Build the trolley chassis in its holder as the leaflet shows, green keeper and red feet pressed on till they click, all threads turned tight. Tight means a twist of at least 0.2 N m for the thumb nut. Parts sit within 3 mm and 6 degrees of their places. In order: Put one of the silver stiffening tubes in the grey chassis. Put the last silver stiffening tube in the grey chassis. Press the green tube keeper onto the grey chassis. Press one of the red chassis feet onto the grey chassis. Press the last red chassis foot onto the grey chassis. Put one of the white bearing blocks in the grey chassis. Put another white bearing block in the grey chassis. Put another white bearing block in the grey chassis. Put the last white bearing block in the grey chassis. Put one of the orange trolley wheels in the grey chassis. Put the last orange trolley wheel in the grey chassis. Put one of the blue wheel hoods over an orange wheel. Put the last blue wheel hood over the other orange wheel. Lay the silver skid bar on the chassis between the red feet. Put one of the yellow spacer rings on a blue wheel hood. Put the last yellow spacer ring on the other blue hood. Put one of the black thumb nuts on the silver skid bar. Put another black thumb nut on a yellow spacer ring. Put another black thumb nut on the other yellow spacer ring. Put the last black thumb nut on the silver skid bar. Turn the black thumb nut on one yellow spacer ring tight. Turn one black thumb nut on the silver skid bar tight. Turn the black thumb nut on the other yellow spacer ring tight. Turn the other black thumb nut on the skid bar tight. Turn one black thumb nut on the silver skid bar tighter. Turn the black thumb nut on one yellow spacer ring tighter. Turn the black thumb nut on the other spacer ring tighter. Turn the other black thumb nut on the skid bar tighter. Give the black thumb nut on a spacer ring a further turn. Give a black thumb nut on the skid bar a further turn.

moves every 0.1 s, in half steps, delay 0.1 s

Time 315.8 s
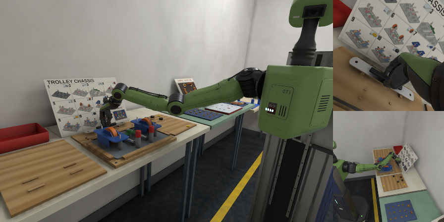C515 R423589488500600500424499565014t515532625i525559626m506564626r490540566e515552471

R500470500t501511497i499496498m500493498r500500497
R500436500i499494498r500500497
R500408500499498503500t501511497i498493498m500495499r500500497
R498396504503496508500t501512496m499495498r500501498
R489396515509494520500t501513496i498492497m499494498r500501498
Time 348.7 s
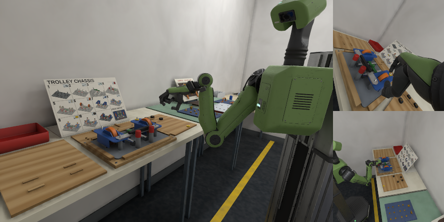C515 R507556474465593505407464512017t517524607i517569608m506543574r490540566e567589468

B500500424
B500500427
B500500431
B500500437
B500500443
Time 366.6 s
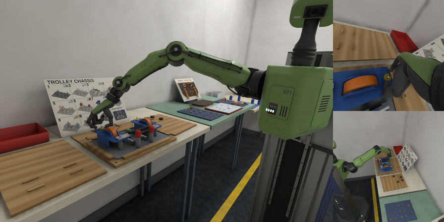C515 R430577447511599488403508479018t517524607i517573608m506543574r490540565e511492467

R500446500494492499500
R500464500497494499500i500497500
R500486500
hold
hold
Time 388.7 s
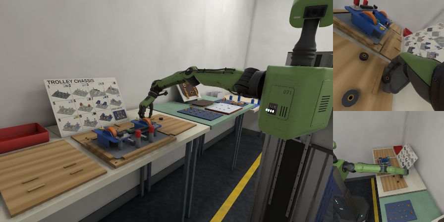C515 R473592538500600500429500429038t515520624i524573625m506573625r490540566e540520516

hold
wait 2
Rt500505500i500496500m500495500
hold
Rt500505500i500496500m500495500
Rt500504500i500496500m500495500
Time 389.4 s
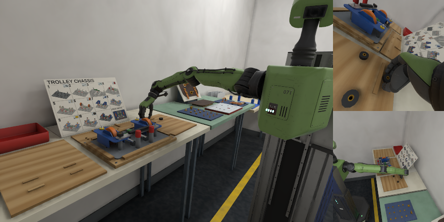C515 R473592538500600500429500429028t515525624i524569625m506568625r490540566e540520516

Rt500504500i500496500m500495500
Rt500504500i500495500m500495500
Rt500504500i500495500m500495500
Rt499500500i500499500m500499500
Rt500507498i500498499m500498498r500500499
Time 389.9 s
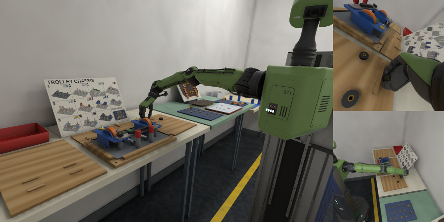C515 R473592538500600500429500429021t515527625i524564626m506563626r490540566e540520516

Rt501514496i499495498m500495497r500500497
Rt502518495i499493498m500492497
Ri499492498r500500497
R500486500500498500500i499491498m500492497r500500497
R500464500498494497500
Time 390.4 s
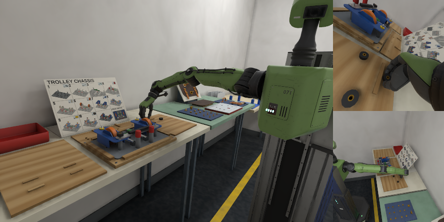C515 R473591538500600500430500429019t516530624i524564625m506563625r490540562e540519516

R499440498495492496500r500500497
R499420498495492496500
R493410490495492496500r500501497
R484410472494494494500
R471426452493498493500
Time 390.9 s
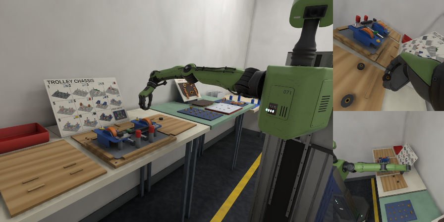C515 R471570536504600495435499424019t515530624i524564626m506563625r490541558e535514512

R458454429493502490500r500501499
R451476415493504490500
R448486410495506492500
R450492409497506492500r500501499
R454494408498508494500
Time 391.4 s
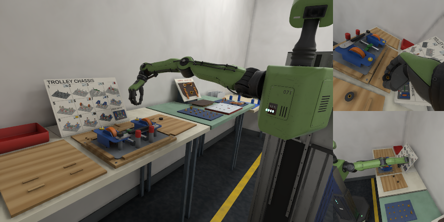C515 R458563513513599490432501426019t515530624i524564626m506563625r490542557e528505504

R454494408499508496500
R456496407502510496500
R456496404503512498500
R459496405503512501500
R461496404504512502500
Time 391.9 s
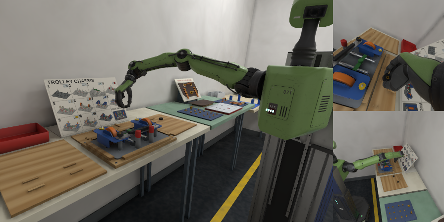C515 R446562487516598491426506433019t515530624i524564626m506563625r490543556e522496494

R463496403505514504500
R464496404504514507500
R465496403505514511500
R467494402505514511500
R469494401504516514500
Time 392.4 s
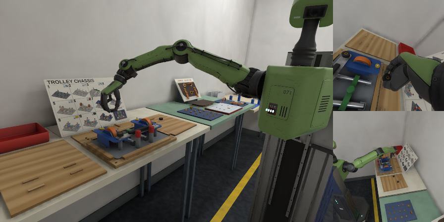C515 R434560458507600495416503445019t515530624i524564626m506563625r490543556e518487480

R475510414504516514500
R483538442505514511500
R492552469505512508500
R498550489505510504500
R501532497
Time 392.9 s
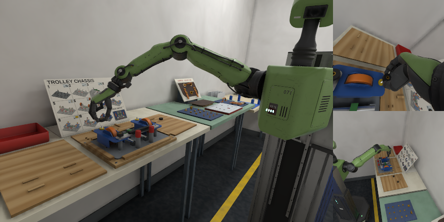C515 R431570447500600499411499455019t515530624i524564626m506563625r490543556e514486470

R502512499
hold
R501500502500500500500
Rt503516495i498491497
hold
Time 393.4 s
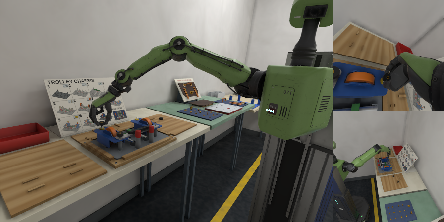C515 R431572447500600500410500456019t516530624i524564625m506562625r490543556e514487469

hold
hold
hold
hold
R498500501499502498500
R498502501499504498500
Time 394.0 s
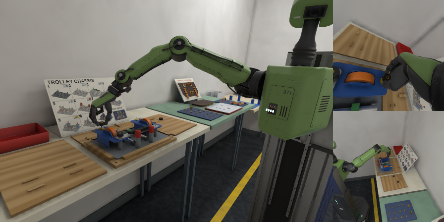C515 R431572447500600499410500456019t517530624i524564625m506562625r490543556e514487469

R500504500
R500506500500502500500t500516495m500493498
R500508500
R500508500500502500500
hold
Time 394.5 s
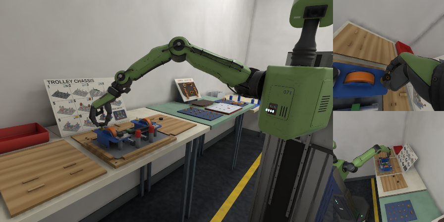C515 R431573447501600499409500458019t516530624i524564625m506563625r490543556e513488469

hold
hold
R500504500500502500500
R502508499
hold
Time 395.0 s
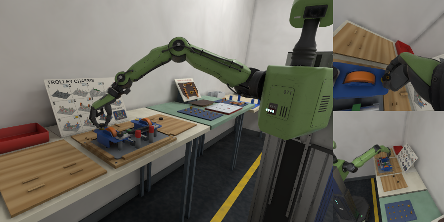C515 R431574447500600499409500459019t516529624i524564625m506562625r490543556e513488469

R500502500
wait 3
Rt500508498i499496499m500497499
Rt499500500i500499500m500499500
Rt500499500i500501500m500502500
Rt500498500i500503500m500503500
Rt500497500i500504500m500504500
Rt500492500i500508500m500510500r500499502
Rt500494500i500506500r500499505
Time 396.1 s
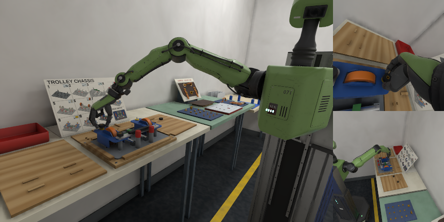C515 R431575447501600499409500459030t516524625i524570625m506568626r490542556e513489469

Rr500498506
Rt499499500m500501500r500498506
Rr500499505
R499490498
R500474500498496501500
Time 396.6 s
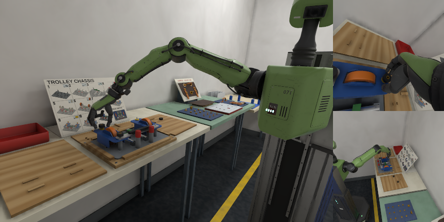C515 R430574447501600499409500459038t515520624i524573625m506573625r490540565e513488469

R500470500498496501500r500500501
hold
R502496499
R502500499500500500500
hold
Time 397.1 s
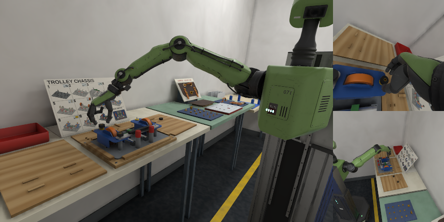C515 R430570447500600498410499457038t515520624i524573625m506573625r490540566e514487470

hold
R500496500
R500486500e500486500
R500470500e499470498
R502456499e500458500
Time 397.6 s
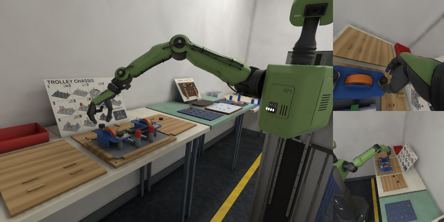C515 R430565447500600498410499457038t515520624i524573625m506573625r490540566e514483470

R504448499e501454502
R502444499e502452503
R500450500e501454502
R500454500e500456500
R502456499e500458500
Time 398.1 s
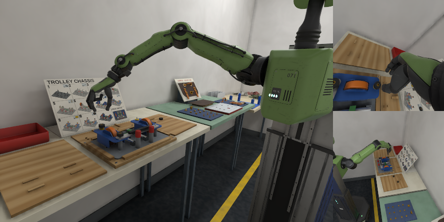C515 R430553447500600497410499457038t515520624i524573625m506573625r490540566e514470470

R502454499e500456500
R503456501e500456500
R503462501e499458498
R502476499e498468497
R502490499
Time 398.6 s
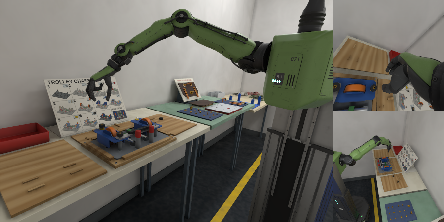C515 R431542447500600498410499457038t515520624i524573625m506573625r490540566e514459470

hold
hold
hold
hold
hold
B500500493
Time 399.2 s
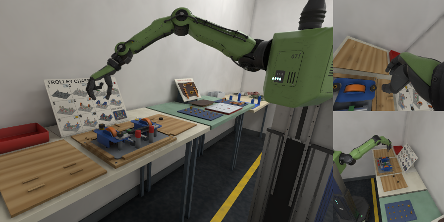C515 R431542447500600498410499457038t515520624i524573625m506573625r490540566e514459470

B500500481
R499500503 B500500467
B500500455
R502498506 B500500444
B500500436
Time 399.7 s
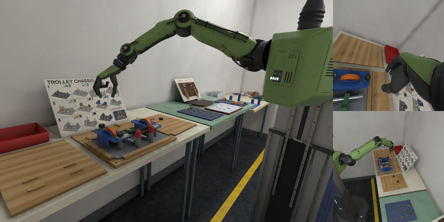C515 R436542473500600498405499470038t515520624i524573625m506573625r490540566e522459485

B500500431
R503500500 B500500427
B500500425
B500500425
R500498500 B500500428
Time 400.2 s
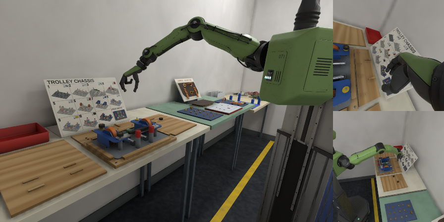C515 R459543524499600498400499497038t515520624i524573625m506573625r490540566e545459511

B500500434
B500500442
R497500496 B500500451
B500500462
R497500497 B500500474
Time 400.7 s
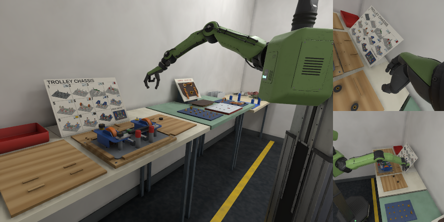C515 R483542554499600498401499517038t515520624i524573625m506573625r490540566e566459525

B500500486
R498500495
R497500497
hold
hold
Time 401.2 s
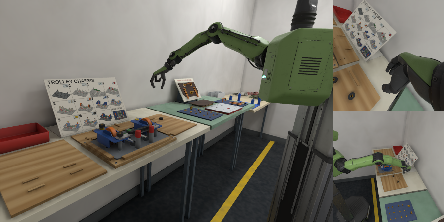C515 R488542559499600498402499521038t515520624i524573625m506573625r490540566e568459527

hold
R531498496500496513500t500499500i500501500m500501500
R559496489499490525500
R574494484498492535500
R571498481497498544500
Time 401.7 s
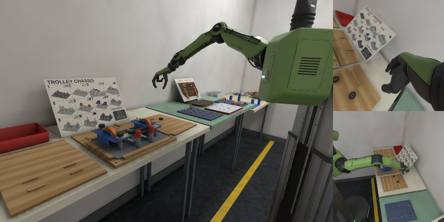C515 R495542557486599498402487516039t515519624i524574625m506574625r490540566e587459536

R556506475496504545500
R535512472495510543500
R521516471494516540500
R512520472493520538500
R504524472492524533500
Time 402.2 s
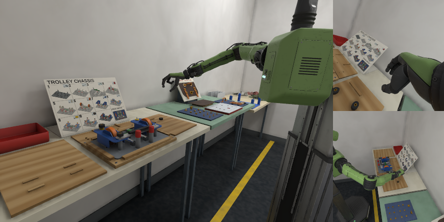C515 R505544549445583499420447528040t515519624i524574625m506574625r490540566e621494547

R494526470492528527500
R482530466493532519500
R474534459492534510500
R464536453490534499500
R455538448489532483500
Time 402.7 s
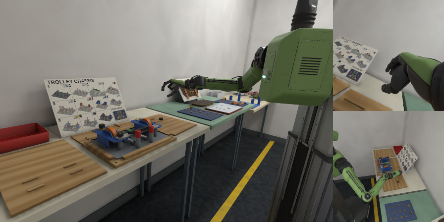C515 R500552540435575512440440553040t515519624i524574625m506574625r490540566e618543529

R449538441488526468500
R449536439488516457500
R456534440488506449500
R465530443490496445500
R472526447489488447500
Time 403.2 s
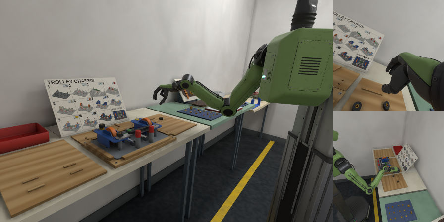C515 R488562524472596509429473565040t515519624i524574625m506574625r490540566e584560501

R478538454491486454500
R486556461490484462500
R494560476494490476500
R499552491497494490500
R501534498499498497500
